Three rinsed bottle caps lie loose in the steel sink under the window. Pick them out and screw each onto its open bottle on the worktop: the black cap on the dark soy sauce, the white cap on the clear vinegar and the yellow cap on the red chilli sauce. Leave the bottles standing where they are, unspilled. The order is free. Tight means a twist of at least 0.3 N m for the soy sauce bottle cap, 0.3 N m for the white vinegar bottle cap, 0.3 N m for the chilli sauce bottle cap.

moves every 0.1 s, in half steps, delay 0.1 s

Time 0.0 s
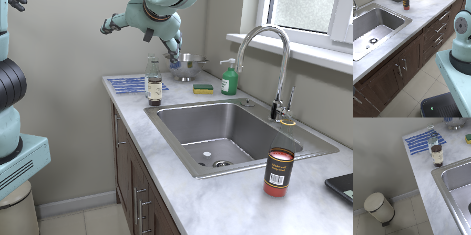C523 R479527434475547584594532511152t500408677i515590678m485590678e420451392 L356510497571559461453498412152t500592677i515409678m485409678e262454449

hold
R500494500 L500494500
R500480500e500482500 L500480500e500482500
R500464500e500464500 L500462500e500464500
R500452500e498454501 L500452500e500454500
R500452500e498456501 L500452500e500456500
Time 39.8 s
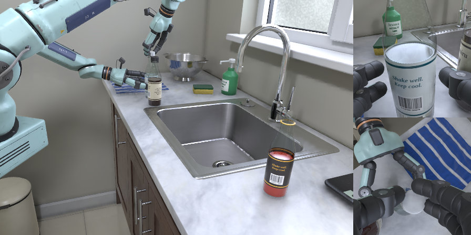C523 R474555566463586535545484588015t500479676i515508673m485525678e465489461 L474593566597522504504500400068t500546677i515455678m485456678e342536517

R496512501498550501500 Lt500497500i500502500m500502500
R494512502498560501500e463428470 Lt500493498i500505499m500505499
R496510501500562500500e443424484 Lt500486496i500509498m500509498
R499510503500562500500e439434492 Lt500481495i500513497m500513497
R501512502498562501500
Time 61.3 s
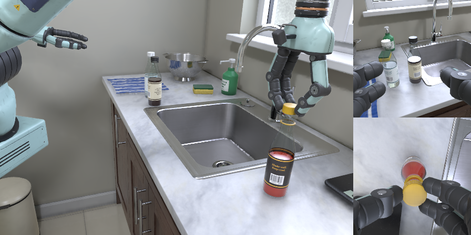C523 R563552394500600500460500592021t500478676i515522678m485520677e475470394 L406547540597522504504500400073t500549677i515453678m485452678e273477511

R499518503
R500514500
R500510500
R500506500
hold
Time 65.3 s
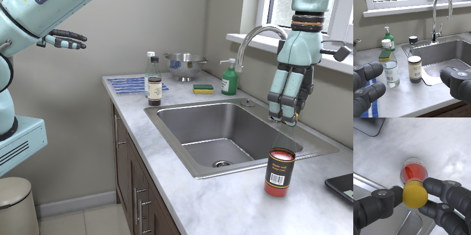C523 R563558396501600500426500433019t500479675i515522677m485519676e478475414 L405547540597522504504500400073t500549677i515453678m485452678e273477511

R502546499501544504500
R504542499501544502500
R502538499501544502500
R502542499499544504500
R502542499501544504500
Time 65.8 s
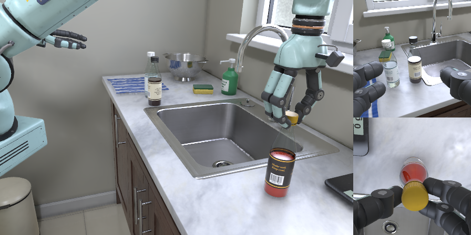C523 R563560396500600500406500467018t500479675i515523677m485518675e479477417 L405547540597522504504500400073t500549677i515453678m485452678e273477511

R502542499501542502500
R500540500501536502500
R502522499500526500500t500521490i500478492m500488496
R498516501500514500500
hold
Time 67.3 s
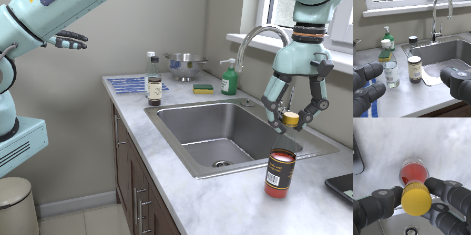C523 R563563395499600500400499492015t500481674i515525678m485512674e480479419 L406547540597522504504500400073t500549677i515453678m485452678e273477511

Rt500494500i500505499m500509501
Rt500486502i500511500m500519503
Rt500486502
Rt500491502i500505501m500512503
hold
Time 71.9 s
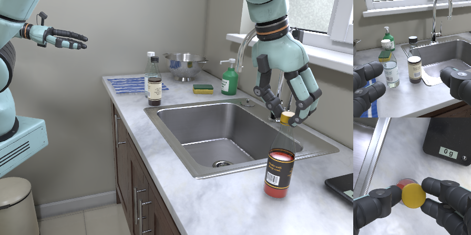C523 R561557394536593511554489417022t500477676i515521677m485522677e457453398 L406547540597522504504500400073t500549677i515453678m485452678e273477511

R497516503501500502500
R497522503t500525489
R497526503501504504500
R497530503500506506500
R497530505500510506500
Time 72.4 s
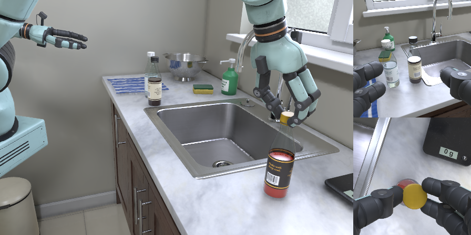C523 R561558395537592511553488416020t500479675i515521677m485522677e457453398 L406547540597522504504500400073t500549677i515453678m485452678e273477511

R497530505501514504500
R497530505501518504500
R498530507501522504500
R500530506501524504500
R498532507501524504500
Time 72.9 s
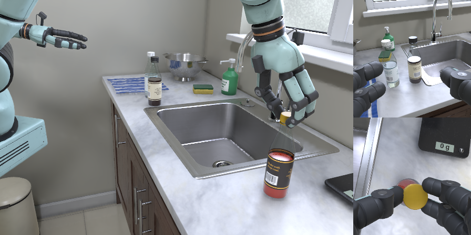C523 R561558395538593506542489410020t500480674i515522677m485522677e457453400 L405547540597522504504500400073t500549677i515453678m485452678e273478511

R499532509499524504500
R499532509499524504500
R500534508501524504500
R500536508501524504500
R502536508501524504500
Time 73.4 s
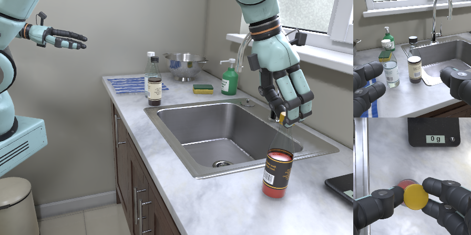C523 R561558395538593498522489403020t500480674i515522677m485523677e457453404 L405547540597522504504500400073t500549677i515453678m485452678e273477511

R502538508502526506500
R502540508502526506500
R502540506501524504500
R504536505
R503526503501506502500
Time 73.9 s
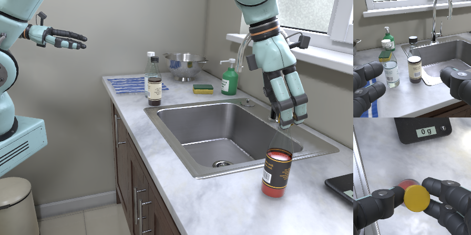C523 R561560396535593490502489401019t500481674i515521677m485524677e458455410 L405547540597522504504500400073t500549677i515453678m485452678e273478511

hold
hold
R499510503t500516493i500487495m500485495
R496508501502498499500t500505498i500495499m500495499
R494504502502496499500t500499500i500500501m500500501
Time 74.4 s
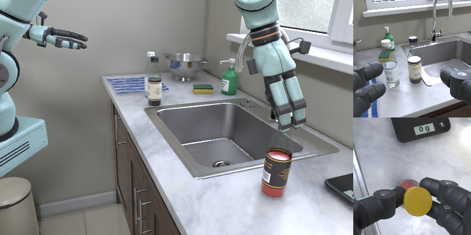C523 R561562396534593489499488401015t500483674i515519676m485522676e459456411 L406547540597522504504500400073t500549677i515453678m485452678e273477511

R494502500502494499500i500501500m500501500
R494500500501494497500
R493496498501494497500i500499499m500499499
Rt500499500i500500499m500501500
Rt500495500i500505500m500505500
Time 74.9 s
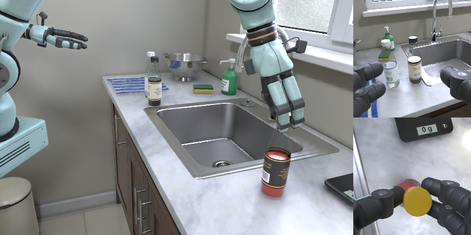C523 R560562396536593491504489401020t500480674i515521677m485524677e457454408 L406547540597522504504500400073t500549677i515453678m485452678e273477511

R500498500t500487501i500512500m500511500
Rt500486502i500513501m500510501
Rt500491502i500508501m500505501
R500498500i500503501
R500490500
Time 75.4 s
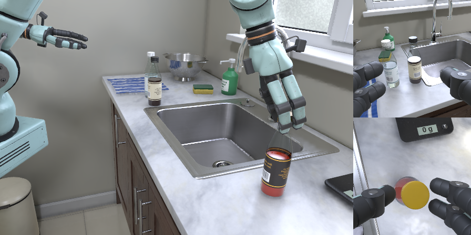C523 R559561396536593492505489401045t500466676i515533678m485534678e457454408 L406547540597522504504500400073t500549677i515453678m485452678e273477511

R500480500
R499474498
R499476498500498500500t500502500i500498500m500499500
R500486500501494502500t500505500i500495500m500496500
R501494502500488508500
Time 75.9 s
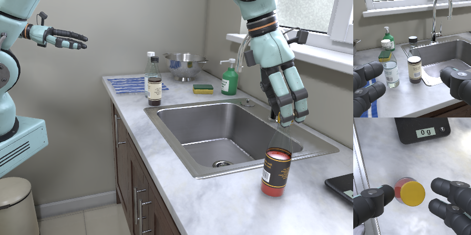C523 R559557395537593492505489401045t500466677i515533678m485534678e455452407 L406547540597522504504500400073t500549677i515453678m485452678e273477511

R502496499502484518500t500500501i500499500m500500501
R503494497503484529500t500504499i500496499m500497500
R506494498504484534500t500501500i500499500m500499500e556544505
R507494502505486536500t500503499i500498499m500498499
R506496500503488535500t500499500i500501500m500499500e566562496
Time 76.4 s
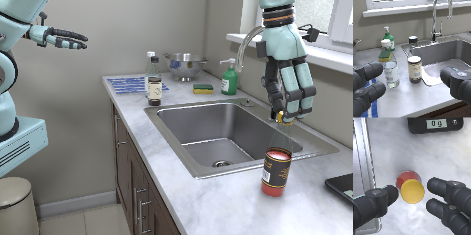C523 R560555396520598497519493402035t500471676i515528678m485530678e462458407 L406547540597522504504500400073t500549677i515453678m485452678e273477511

R504498501503490529500
R502500499503496516500i500501501
R500500500
hold
hold
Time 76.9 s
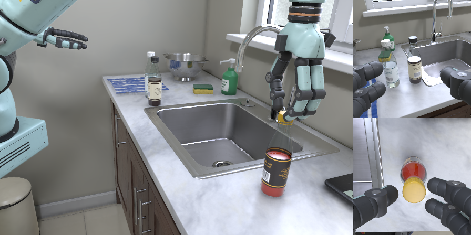C523 R560554396500600500527500404036t500470676i515529678m485529678e474469407 L406547540597522504504500400073t500549677i515453678m485452678e273477511

Rt500502500i500497500m500497500
R501500502i500497499
Rt500512497i500490498m500491498
Rt500501500i500497500m500498500
Rt500502501i500496501m500497501
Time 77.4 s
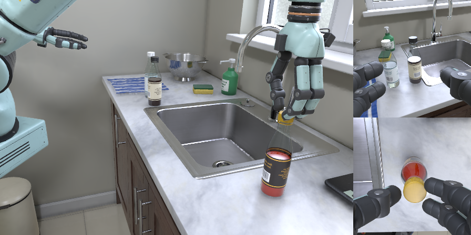C523 R560554396500600500526500404023t500477675i515523677m485523677e474469407 L406547540597522504504500400073t500549677i515453678m485452678e273478511

Rt500503499i500497499m500497499
R498500501t500506499m500496499
Rt500504499i500497499
hold
Rm500498500
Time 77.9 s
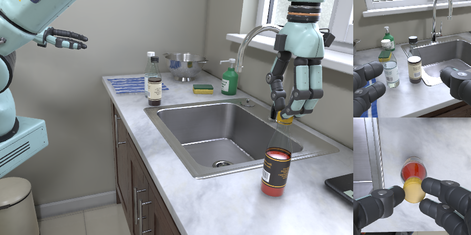C523 R560554396500600500526500404019t500479675i515521677m485521677e473469407 L406547540597522504504500400073t500549677i515453678m485452678e273478511

R500504500
R500510500
R500516500
R500522500i500497500
R499526503
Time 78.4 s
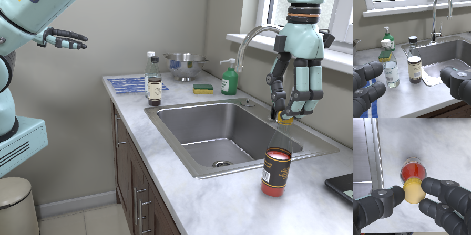C523 R560555396501600500527500404019t500479675i515521677m485520677e473469407 L406547540597522504504500400073t500549677i515453678m485452678e273477511

R499532503t500502500i500497500
R499534503499500504500
R501536502t500503500
Rt500505499
R498508501t500506498i500494498m500496499
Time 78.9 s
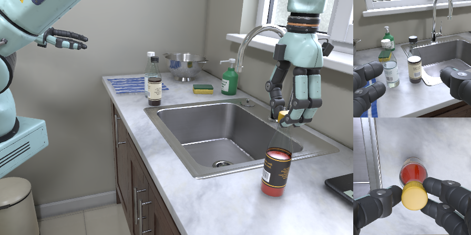C523 R561559396499600500527500404022t500477676i515523678m485521677e475470408 L406547540597522504504500400073t500549677i515453678m485452678e273478511

hold
Rt500508498i500493498m500495499
hold
Rt500509497i500492497m500494498
hold
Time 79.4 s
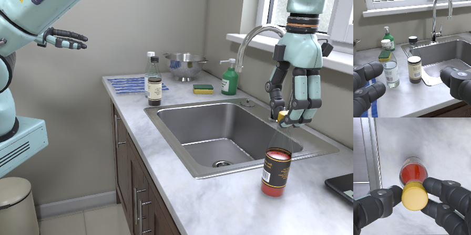C523 R560559396500600500527500404021t500478676i515523678m485521678e475470408 L406547540597522504504500400073t500549677i515453678m485452678e273478511

Rt500510497i500490498m500492498
hold
Rt500509497i500491498m500493498
R498504501t500503499i500497499m500498499
R499500503t500500499i500500499m500501500
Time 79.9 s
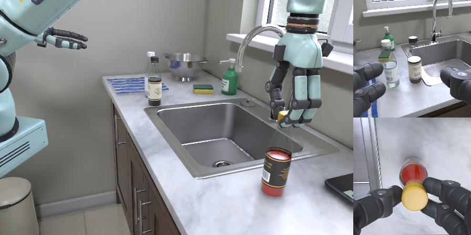C523 R560559396500600500527500404021t500478676i515523678m485521677e475470408 L406547540597522504504500400073t500549677i515453678m485452678e273478511

R499500503502500499500t500499500i500501499
R500500500m500501500
R499498498500500500500t500499500i500501500m500501500
R500496500t500497500i500503500m500503500
R501490502t500496500i500504500m500504500
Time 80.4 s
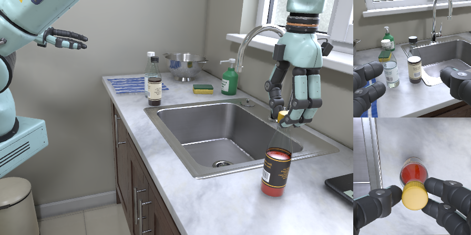C523 R560559396500600500527500404026t500476676i515525678m485523678e474470407 L406547540597522504504500400073t500549677i515453678m485452678e273478511

R500486500t500497500
R500484500t500499500i500501500
R500486500t500499500m500501500
R500490500t500499500m500501500
Rt500498500m500501500
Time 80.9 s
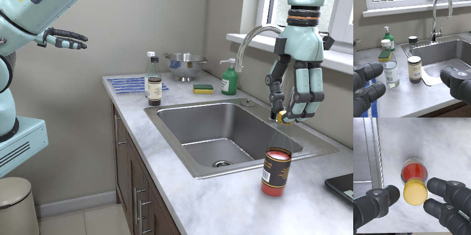C523 R560556396500600500527500404033t500472676i515528678m485527678e474469407 L406547540597522504504500400073t500549677i515453678m485452678e273478511

Rm500501500
Rt500500501m500499500
Rt500504500i500496500m500496500
Rt500504500
Rt500505500i500496500m500496500
Rt500504500i500496500m500496500
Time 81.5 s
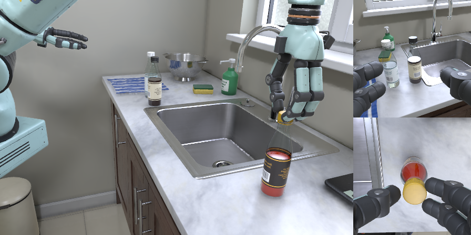C523 R560556396500600500527500404028t500474676i515525678m485524678e474469407 L406547540597522504504500400073t500549677i515453678m485452678e273478511

Rt500504500i500496500m500496500
Rt500501500i500501500m500501500
Rt500510497i500494498m500494498
Rt500520492i500485495m500485495
Rt500527487i500478491m500478491
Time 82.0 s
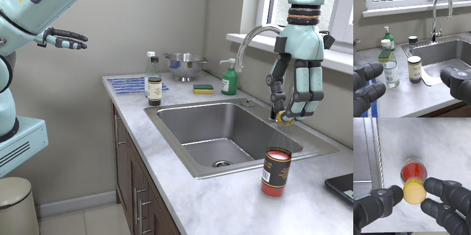C523 R560556396500600500527500404022t500478676i515524678m485522678e474469407 L406547540597522504504500400073t500549677i515453678m485452678e273478511

hold
Rt500526488i500477492m500478492
Rm500479492
hold
hold
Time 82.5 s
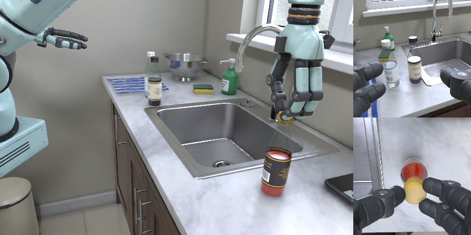C523 R560555396500600500527500404019t500480675i515522678m485520677e474469407 L406547540597522504504500400073t500549677i515453678m485452678e273478511

hold
hold
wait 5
R500506500
R500512500
R500516500
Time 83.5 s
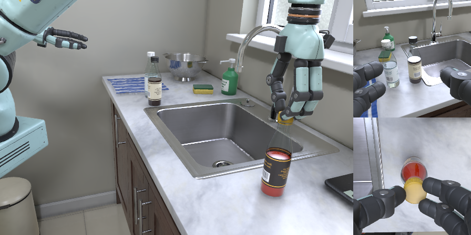C523 R560555396500600500527500404018t500481675i515522678m485520677e474469407 L406547540597522504504500400073t500549677i515453678m485452678e273478511

R500520500t500524489i500477491
R500524500
R500528500t500525488i500478491
R500530500
R500532500
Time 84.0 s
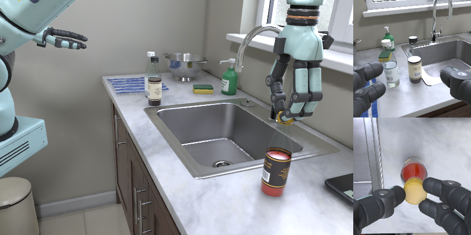C523 R560556396501600500527500404019t500480675i515523678m485520677e474469407 L405547540597522504504500400073t500549677i515453678m485452678e273478511

hold
hold
R502534499499504503500
R502538499499510504500
R503540501499516504500
R503542501499522504500
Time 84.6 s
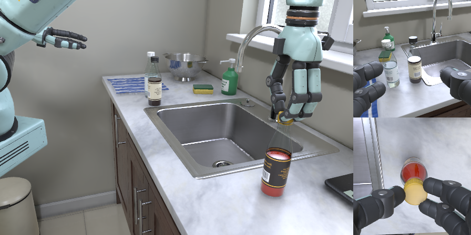C523 R560556396501600500523500403019t500480675i515523677m485520677e474469407 L405547540597522504504500400073t500549677i515453678m485452678e273478511

R501540502501524504500
R500532500501524502500
R500532500501524502500
R501534502501520504500
R501534502501514504500
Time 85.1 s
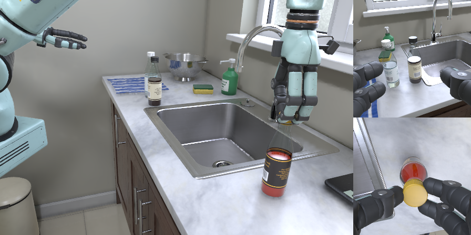C523 R560558396501600500503500400019t500479675i515523676m485519676e475470409 L405547540597522504504500400073t500549677i515453678m485452678e273478511

hold
hold
R501546502501514504500
R501556502501528504500
R501560502501536504500
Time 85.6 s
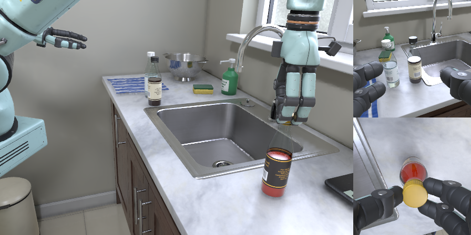C523 R560559396500600499494499400018t500479675i515523676m485518676e475471409 L405547540597522504504500400073t500549677i515453678m485452678e273478511

R503552501501536504500
R501548502501526504500
hold
Rm500489496
hold
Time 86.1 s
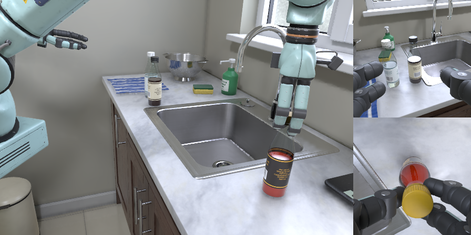C523 R561564396499600499474499404008t500484673i515523676m485507672e477473411 L406547540597522504504500400073t500549677i515453678m485452678e273478511

Rt500516493i500483495m500495498
R502510499501494502500t500506498i500494499m500498500
R502504499502490499500t500499500i500500501m500501500
R502504499501492497500i500501500
R500502500m500501500
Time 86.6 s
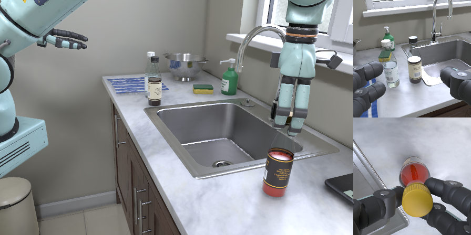C523 R561564396500600500478500403011t500482674i515525677m485507672e476473411 L406547540597522504504500400073t500549677i515453678m485452678e273478511

R502498499t500500499i500500499m500502500
Rt500498500i500501500m500504501
R503498497t500491501i500506500m500514503
Rt500484502i500512500m500526505
R502496499t500486502m500524504
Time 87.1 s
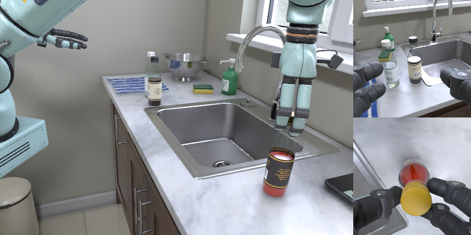C523 R561564396500600500478500402024t500476674i515530677m485516674e476472411 L406547540597522504504500400073t500549677i515453678m485452678e273477511

R500492500501498502500i500506501m500514503
R499486498500486500500t500496501i500501501m500504501
R499484498500474500500i500498501
R498480501500468500500i500497500
R499480503500466500500
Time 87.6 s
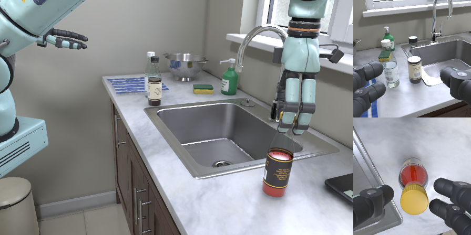C523 R561561395500600500491500400048t500464676i515537678m485534678e476472410 L406547540597522504504500400073t500549677i515453678m485452678e273477511

R500480500500466500500m500500501
R499480498500468500500t500501500i500498500m500499500
R498480501500468500500t500504500i500495500m500495500
R498482501500470500500
R500488500500480500500t500504500i500495500m500495500
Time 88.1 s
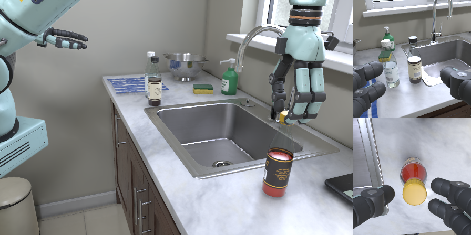C523 R561555396500600500521500402043t500467676i515533678m485532678e474470408 L406547540597522504504500400073t500549677i515453678m485452678e273477511

Ri500498500m500498500
Rt500509498i500493499m500493499
Rt500500501i500499500m500499500
Rt500505499i500495499m500496499
Rt500500501i500499501m500499501
R498502501t500504501i500496501m500496501
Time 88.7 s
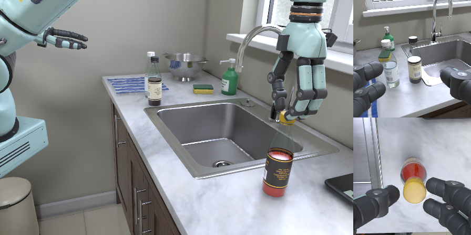C523 R561554396500600500527500404031t500472676i515527678m485526677e474470407 L406547540597522504504500400073t500549677i515453678m485452678e273478511

Rt500503501i500496501
Rt500505500i500495500m500495500
Rt500506500i500494500m500494500
Rt500501500i500499500m500494500
R500500500t500508497i500493498m500494498
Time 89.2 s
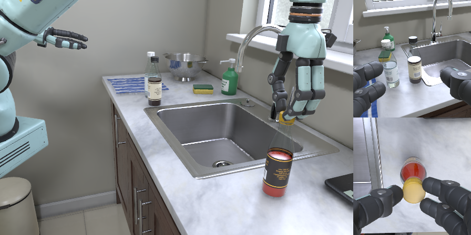C523 R561555396500600500526500404022t500477677i515522679m485521679e474469407 L406547540597522504504500400073t500549677i515453678m485452678e273478511

Rt500519492i500485494m500486494
Rt500522490i500483493m500485493
Rt500516493i500487495m500489495
Rt500509497i500491497m500492497
Rm500491497
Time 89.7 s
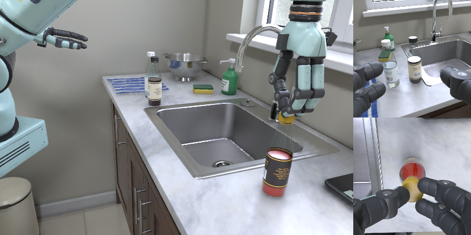C523 R561554395501600500526500404008t500485674i515516677m485515676e474469407 L406547540597522504504500400073t500549677i515453678m485452678e273478511

Rt500510496i500490497
hold
Rt500512495i500489496m500490496
hold
Rt500513494i500488495m500489495
